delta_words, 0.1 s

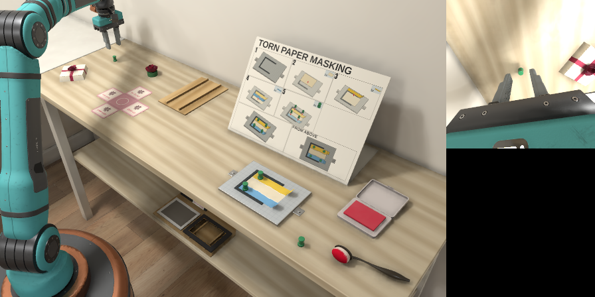R -469 724 1597, 0 100 0, -68 0 -73, 38. Camera 808, -2 63 78, 100 4 0

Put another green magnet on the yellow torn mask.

R left 13 away 20 tipaway 0
